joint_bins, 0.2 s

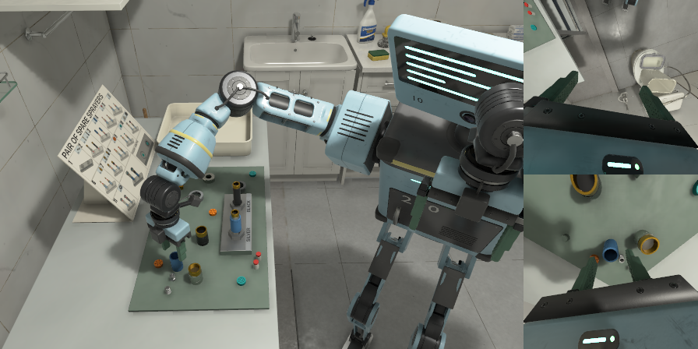R joints -16 120 10 81 121 -60 3, 477 -575 83, -1 0 -100, 9 100 0, 52. L joints 150 10 -75 76 119 -115 76, 431 23 450, 0 0 -100, 0 100 0, 110. Torso joints 398. Base. Camera 931 -19 912, -65 -40 -64, -52 85 0

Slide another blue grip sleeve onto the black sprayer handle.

122 128 130 127 128 131 127 120 128 128 128 128 128 128 128 255 128 128 128 128
